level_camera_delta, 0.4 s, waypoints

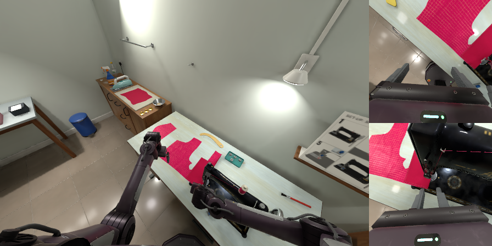R 107 761 267, 19 85 49, 94 -1 -35, 30. L -161 696 404, 0 100 0, 99 0 -11, 110. Base. Camera 1660, 0 68 73, 100 0 0

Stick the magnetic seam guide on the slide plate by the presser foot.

R517507465504548498500 L501500499500500500500 B500500500
